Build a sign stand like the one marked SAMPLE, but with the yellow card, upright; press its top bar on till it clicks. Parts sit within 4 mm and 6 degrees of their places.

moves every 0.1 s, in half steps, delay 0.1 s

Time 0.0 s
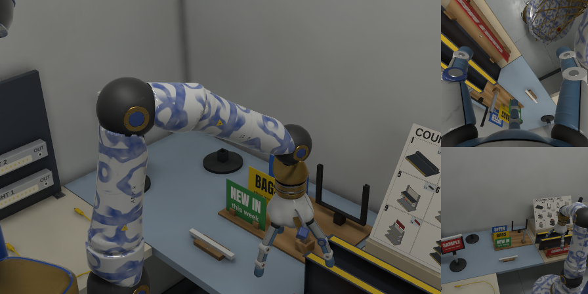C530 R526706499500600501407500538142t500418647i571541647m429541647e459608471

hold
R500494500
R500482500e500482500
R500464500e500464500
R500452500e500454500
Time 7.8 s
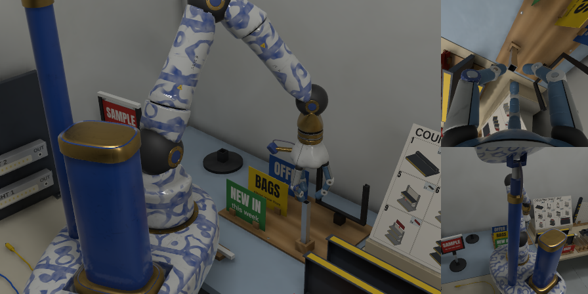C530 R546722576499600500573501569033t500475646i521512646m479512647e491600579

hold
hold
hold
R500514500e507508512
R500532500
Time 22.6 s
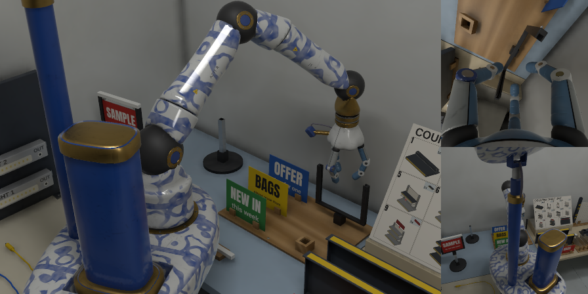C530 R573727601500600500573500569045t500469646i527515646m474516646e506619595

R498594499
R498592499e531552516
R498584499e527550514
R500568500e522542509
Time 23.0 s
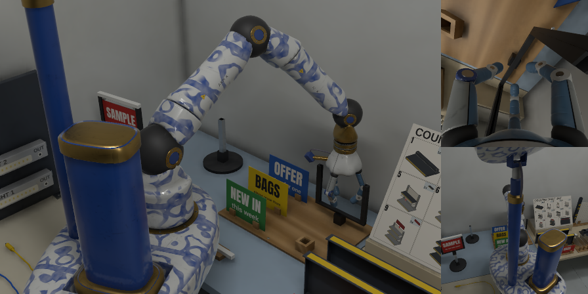C530 R573744601500600500573501569045t500469646i527515646m474516646e513629598

R500548500
R498526499
hold
R500500500
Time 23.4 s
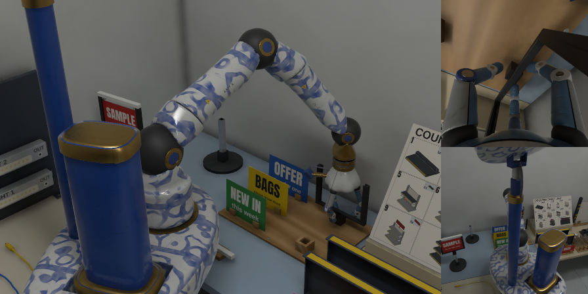C530 R573757601500600500573500569045t500469646i527515646m474516646e517636599

Rt500502500i498499500m502499500
Rt500508500i494497500m507496500
Rt500511500i491495500m509494500
Rt500503499i496498499m504497499
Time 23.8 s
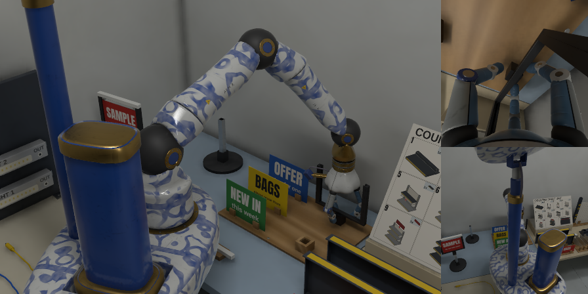C530 R573757601500600500573500569040t500472646i525514646m476514646e517636599

Rt500515493i481489490m519489490
Rt500503500i498499500m503498500
Rt500504499i494497498m507497498
Rt500517491i477488486m524487485
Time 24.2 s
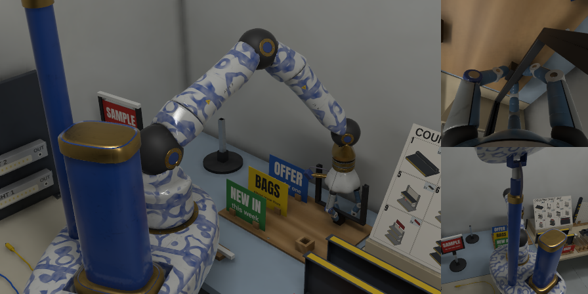C530 R573757601500600500573500569024t500481645i518510645m482509645e517636599

Rt500530481i462479469m538479467
Rt500529480i463480468m538479466
Rt500528482i464481470m537480468
Rm536481469
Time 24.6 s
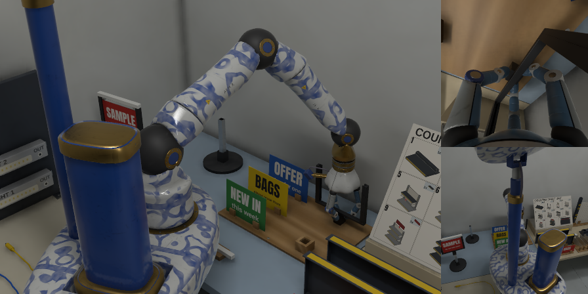C530 R573757601500600500573500569020t500483644i517509644m484508644e517636599

Rt500527482i464481470m537480468
R500496500
R500480500
R500460500
R497440503
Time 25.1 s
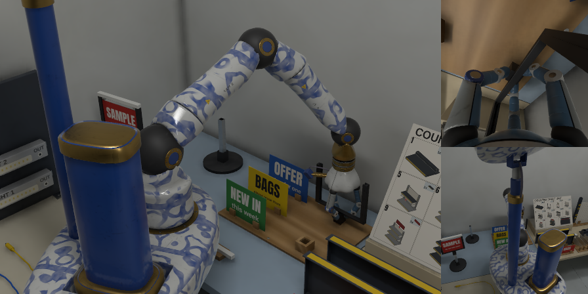C530 R573755601500600500573500569020t500483644i517509644m484509644e516635599

R490428512i463481469m537480467
R474424532500498500500
R455428551
R440436566499496502500
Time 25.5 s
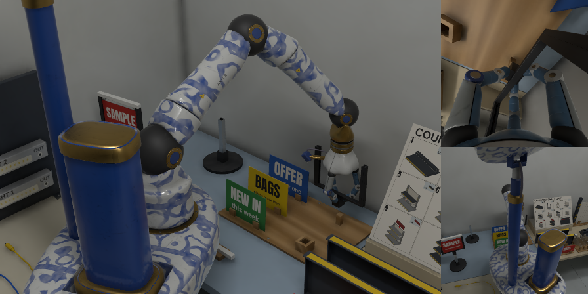C530 R571742604501600500572499569020t500483644i517509644m484509644e510625598

R434446574
R432454580e432474525
R427462582499498502500
R427466582500496500500i463482469m538481467
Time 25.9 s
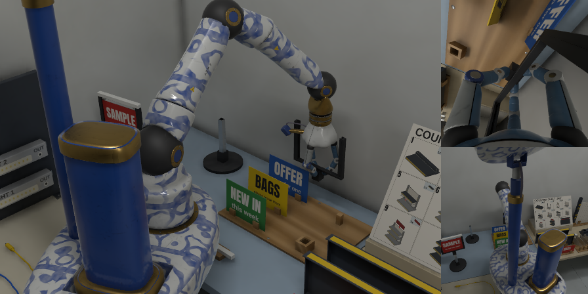C530 R557730619500600500571500570020t500483644i517509644m484509644e495617602

R427468582500496500500
R427472582
R426474584499498502500
R426478584499496502500i462481468m539481466
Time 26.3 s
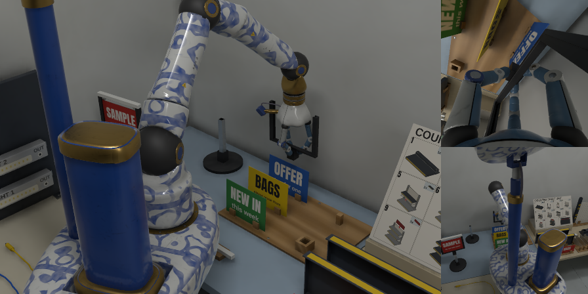C530 R542723636500600500570500572020t500483644i517509644m484509644e483614605

R426480584500496500500
R425482584e451508523
R424482586502498501500e453512523
R424484586502496501500
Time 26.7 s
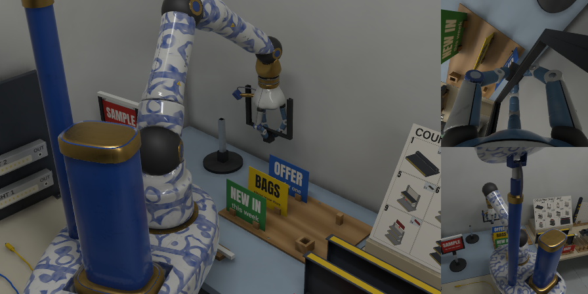C530 R526719653500600499568500573020t500484644i517509644m484509644e472615609

R423486588
R424488586499496502500
R425492584
R428494579502498501500i461482468
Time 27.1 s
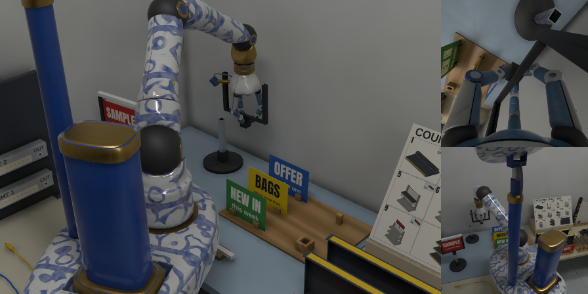C530 R510716671500600499566501575020t500484644i517509644m484509644e465619614

R434496572502498501500
R449498558
R464500543502498501500
R481498521
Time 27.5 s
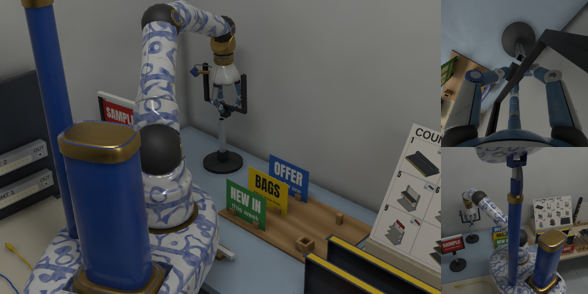C530 R497715686500600499565501576020t500484643i517509644m484509645e460626620

R494498506
Rt500526483i461482467m539481465
hold
hold
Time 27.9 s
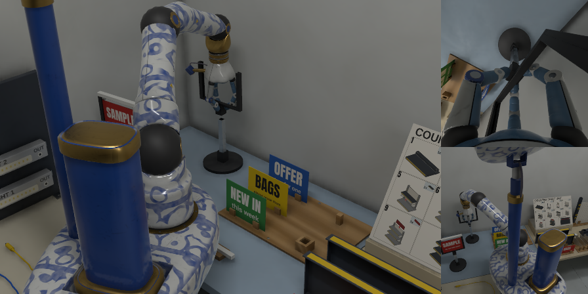C530 R494715689500600500565500576020t500484643i517509644m484509644e459627620

R500498500
R500500500
R500506500
R501510498
R501512498t500526484m540481464
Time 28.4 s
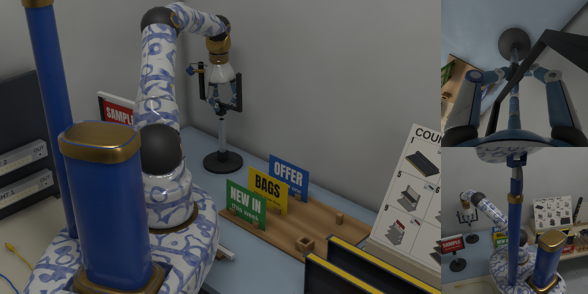C530 R494716689499600500565500576020t500484643i517509644m484509644e459627621

R501510498
R499510498
R499510498
R498512499
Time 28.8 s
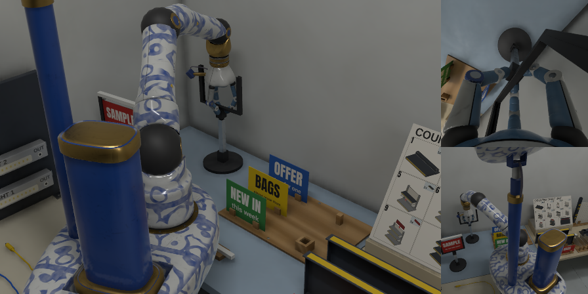C530 R494718689499600500565500576020t500484644i517509644m484509644e460628621

R500512500t500525484
R500510500
R500510500
R500510500
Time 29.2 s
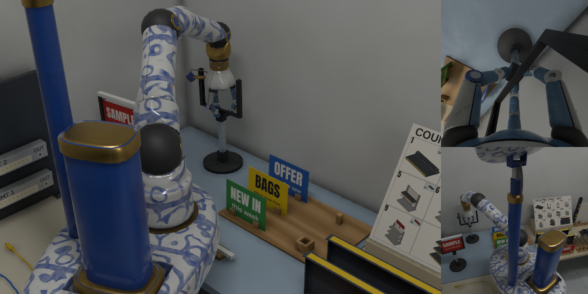C530 R494721689499600500565500576020t500484643i517509644m484509644e460629621

R500510500
R501510498t500525485i460483466
R501510498
R500510500
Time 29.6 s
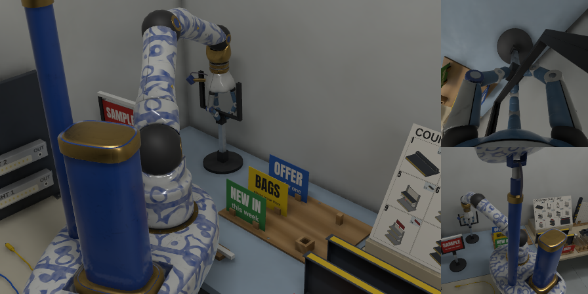C530 R494723689499600500565500576020t500484644i517510644m484509644e460630622

R500510500
R500512500
R500510500t500524486i461483467m540482464
R500510500
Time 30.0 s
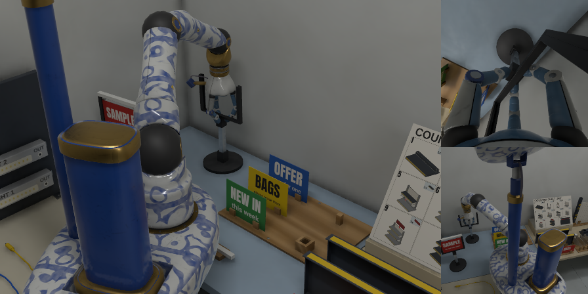C530 R494726689499600500565500576020t500484644i517510644m484509645e460631623

R500508500
Rt500523486i461483468m539483466e494508505
Ri462484470m538483468
Rt500522487
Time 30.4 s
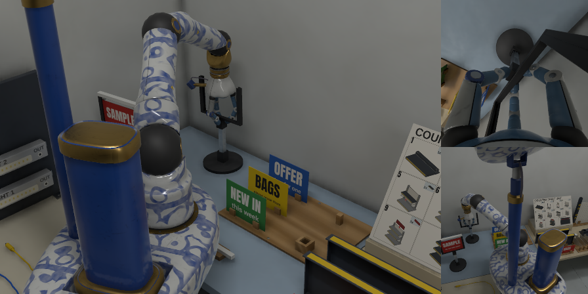C530 R494727689499600500565500576020t500484644i517510644m484509644e459632623

Ri461484468m539483466
Rt500512494i478490487m523490486
Rt500501500i499500500m501500500
Rt500499500i501500500m499500500
Rt500499500i501500500m499500500
Rt500498500i501500500m499500500
Rt500498500i501501500m499501500
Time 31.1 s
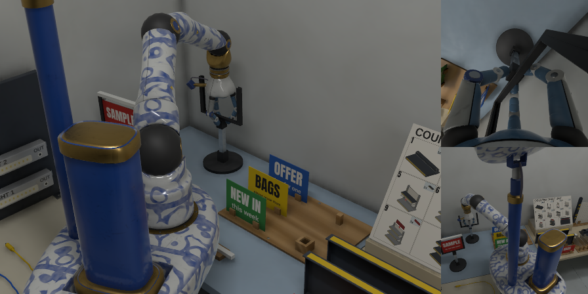C530 R494727689499600500565500576025t500481644i519511645m481510645e459632623

Rt500497500i502502500
Rm499502499
Rt500499500i500501500m499501500
Ri499499500
R500488500t500494501i504502501m495503501
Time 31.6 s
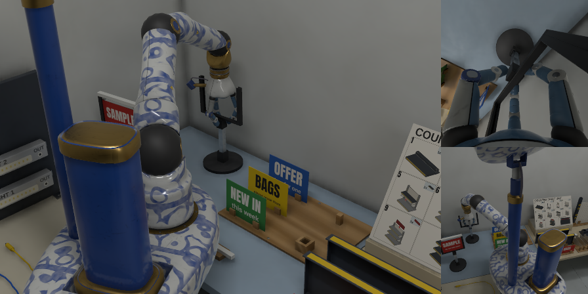C530 R494727689499600500565500576030t500478644i521512645m480512645e459632623

R500470500t500492501i505503501m494503501
R500446500t500492501i506503501m494503501
R500422500t500495501i504502501
R500406500
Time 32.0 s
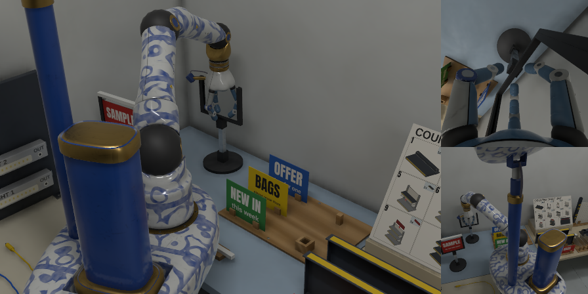C530 R494719689499600500565500576043t500470646i525515646m474514646e459630622

R500394500t500499501
R502388501m499501500
R502386501
R509400484t500505500i496498500m504498500
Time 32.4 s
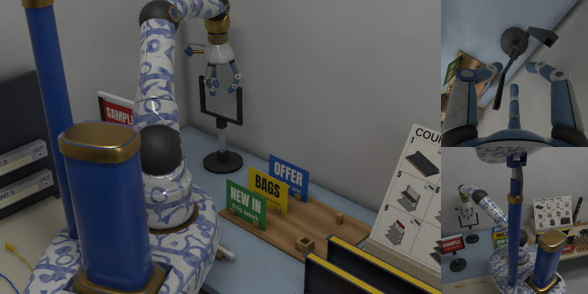C530 R494697689500600501565500576046t500469647i527515646m473515646e459622617

R525424453498502501500m506497500
R540452424498504501500t500505500i496498500m504498500
R547482408498504501500t500505500i496498500m504498500e497446449
R548506402498504501500t500504500i496498500m504498500
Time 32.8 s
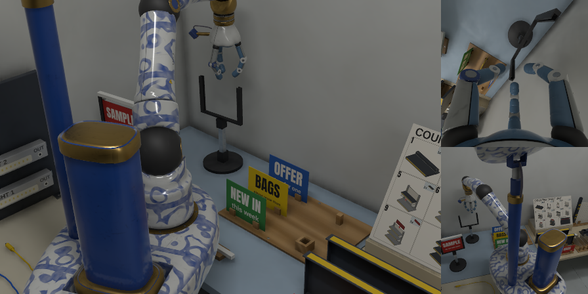C530 R500683678499600500566501575036t500474647i523513646m477513646e461613609

R548522402496504501500t500504499i495497499m504497499
R548534402496504501500t500514494i483490491m517490491
R548544404498504501500t500503499i497498499m503498499
R544552411498504501500t500508497i490494495m511494495
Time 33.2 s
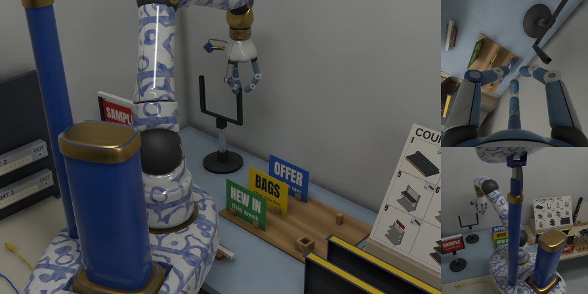C530 R510688657498600499568502573013t500485643i512507642m488507642e462604599

R542560417498504501500t500493504i508504505m492505505
R540568422t500494503i507504504
R537576426498504499500
R533584433498504499500
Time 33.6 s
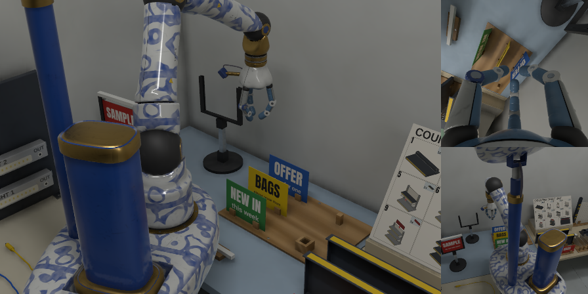C530 R519702640497600498570504571023t500480646i517510646m483510646e466601595

R528590442498504501500t500499500
R523592451498504501500e529530534
R518592460498504499500
R513578471
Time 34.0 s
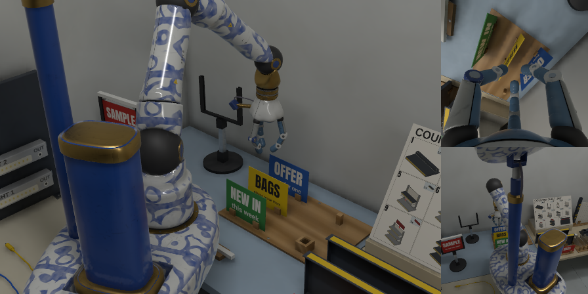C530 R524721629496600497572505569027t500478647i519511647m481511647e472605599

R510562480500502500500
R505538489
R501518496
hold
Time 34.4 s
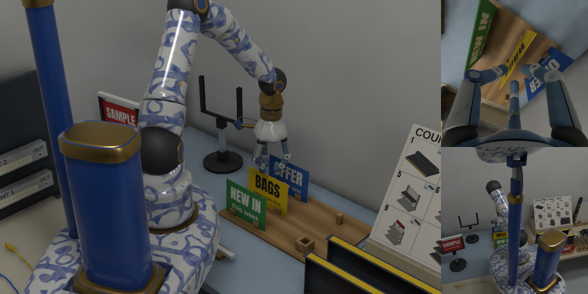C530 R526732625496600496573506568027t500478647i519511647m481511647e478611604

hold
R500514500
R500530500
R501546498
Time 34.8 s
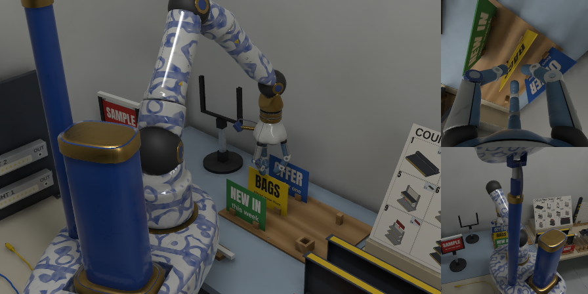C530 R526734625496600497573505568027t500478647i519511647m481511647e478612605

R499552498t500503500i498499500m502499500
R497550497t500506498i492496497m508496497
R499538498t500502500i498499500m502499500
R498520499t500506497i492495496m508495496
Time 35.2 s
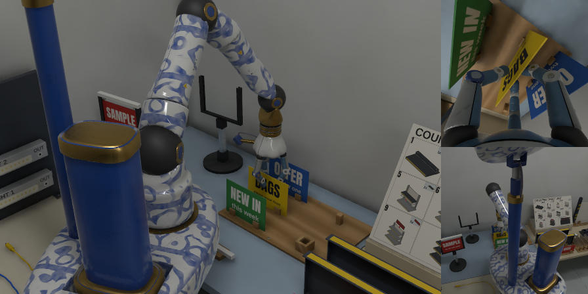C530 R526745625496600496573506568019t500482646i515509646m485509646e482617609

Rt500499501i502501501m498501501
R500500500t500498501
Rt500499502i502501502m498501502
Rt500504501i498499501m502499501
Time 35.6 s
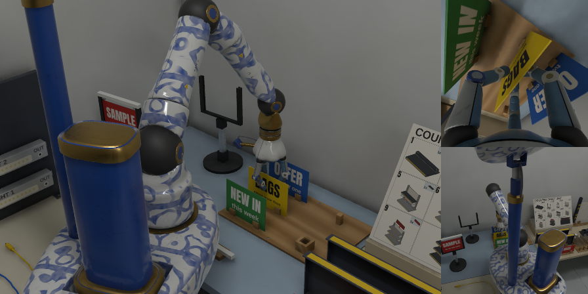C530 R526746625496600497573505568019t500482646i515509646m485509646e483618609

Rt500505500m503498500
Rt500506500i496498500m504498500
Rt500506500i496497500m504497500
Rt500505500i496497500m504498500
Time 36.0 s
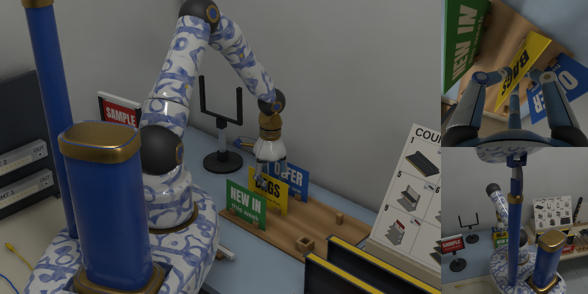C530 R526746625496600497573505568010t500488647i512507647m488507646e484618609

Rt500506500i496497500m504497500
Rt500500499i499500500m505497500
Rt500500499
Rm505496499
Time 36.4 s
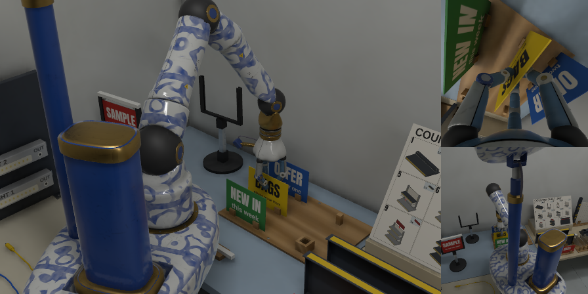C530 R526746625496600497573505568004t500490647i509506647m492506648e484618609

Rt500518491i481489487m517489487
Rt500531480i467480470m531481470
Rt500538469i460476454m538477453
Rt500536470i462477456m537476455
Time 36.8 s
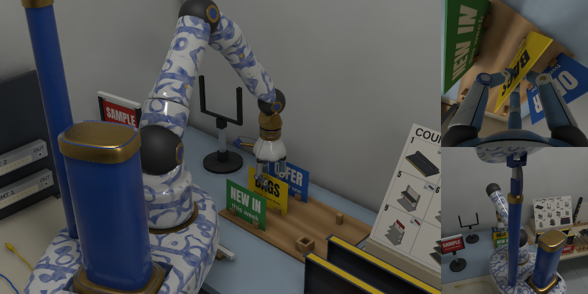C530 R526746625496600497573505568000t500493646i505505645m495504646e484618609

Rm537477455
Rt500535471
hold
R500496500
R500480500
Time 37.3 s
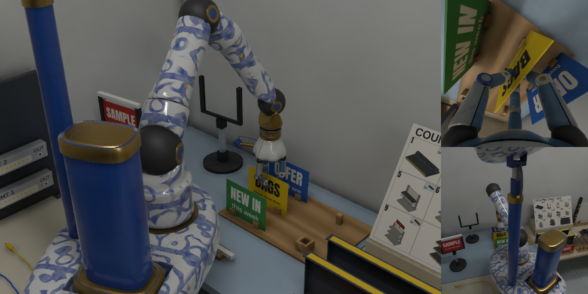C530 R526746625496600497573505568000t500493646i505505645m496505646e484618609

R501460502
R501442504
R500426508501498498500
R493412515e455458470
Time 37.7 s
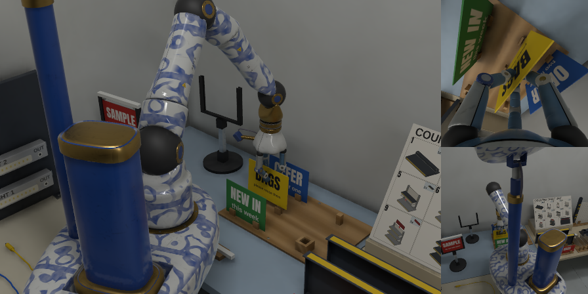C530 R526739626496600497573505568000t500494646i505505645m496505646e481614607

R489400524501498498500e452458467
R486392531501496498500e453460461
R483394535e462464461
R482396540500498500500e467470465
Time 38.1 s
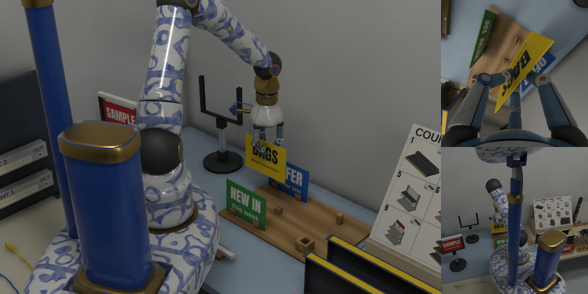C530 R524719630498600498572503570000t500494646i505505645m496505646e471605599

R478396546500496500500e471476470
R477402549500496500500
R476402553501496498500
R472406558
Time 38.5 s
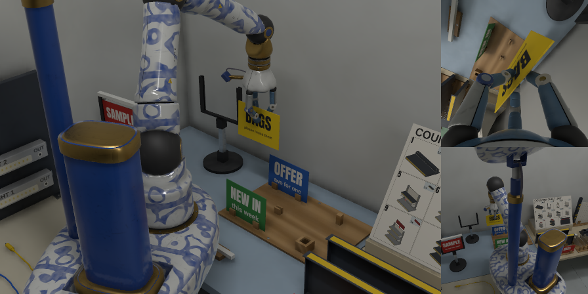C530 R519697639498600499570502571000t500494646i505505645m496505646e465600592

R470410564500498500500
R467416569500498500500
R463424574502496501500
R458432583502496499500
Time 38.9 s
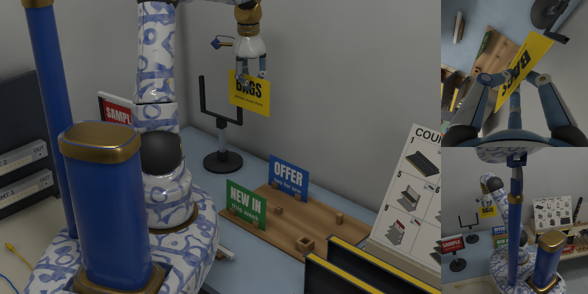C530 R514679651499600499569501573000t500494646i505505645m496505646e462599591

R456448591
R453468599502496501500
R450486602502496501500
R454508597
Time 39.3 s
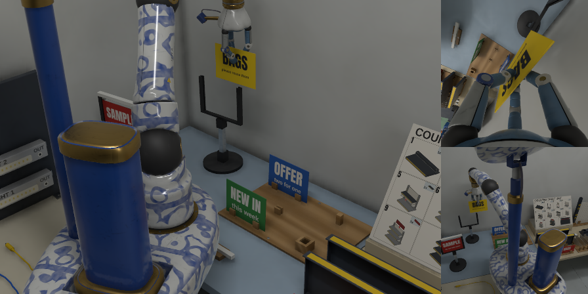C530 R505667669500600500567500574000t500494646i505505645m496505646e462605600

R457524585502498499500
R468530565
R477526547502498501500
R488516526
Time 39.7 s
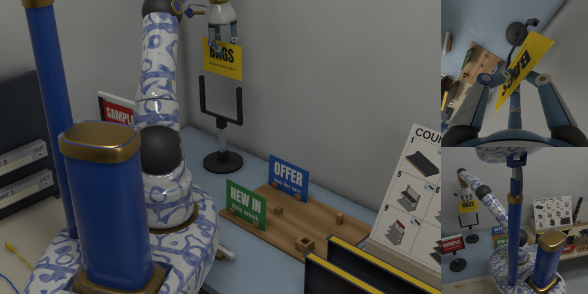C530 R496670686501600500566499575000t500494646i505505645m496505646e462616612

hold
hold
hold
hold
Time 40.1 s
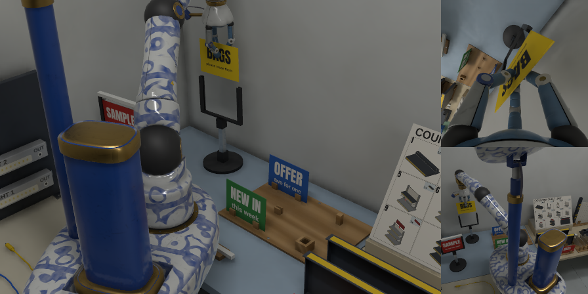C530 R495672689501600500565499576000t500494646i505505645m496505646e463619615

R501504498502500501500
R501508496503500503500
R502508494503498503500
R503508497503498503500
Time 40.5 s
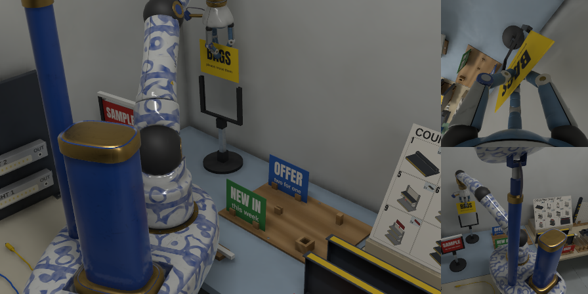C530 R495673689500600502565499576000t500494646i505505645m496505646e463618614

R501508496503498503500
R501508496503500503500
R501510496
R501510498
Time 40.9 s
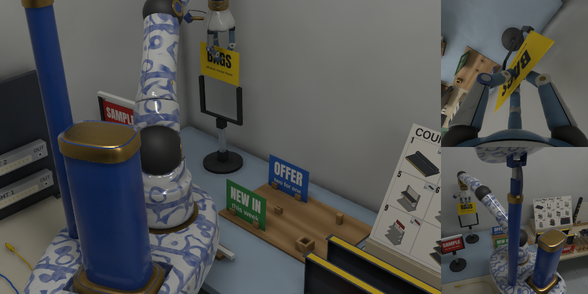C530 R495675688498600504565499576000t500494646i505505645m496505646e462616612

R502508499
R502506499
R502508499501500498500
R500510500499500498500
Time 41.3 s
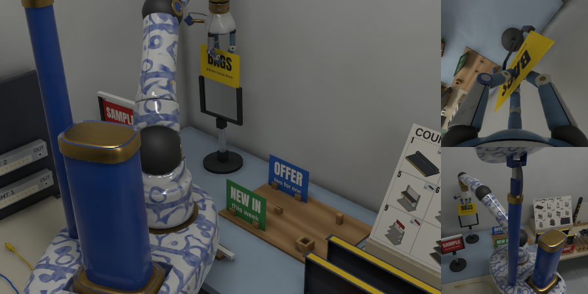C530 R495677688497600504565499576000t500494646i505505645m496505646e462616612

R495508503497500495500
R494506505495500494500
hold
hold
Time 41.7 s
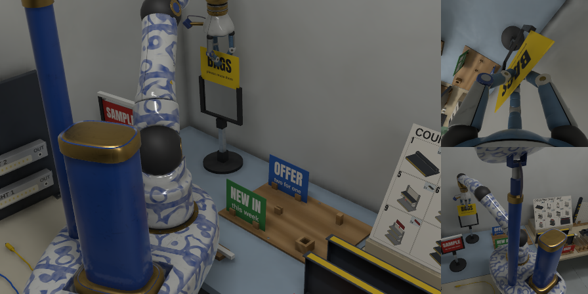C530 R495678688500600502565498576000t500494646i505505645m496505646e461617613

hold
hold
R500518500e490506505
R500540500498500499500
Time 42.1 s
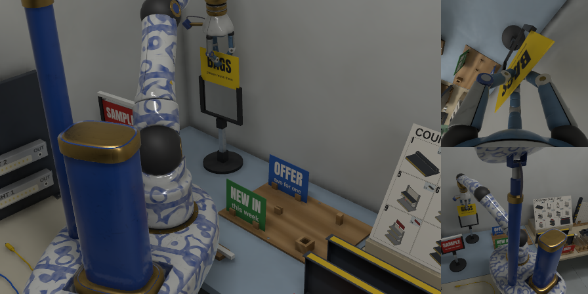C530 R495679688501600502565498576000t500494646i505505645m496505646e461617613

R498562499
R500572500
R501578498
R500576500
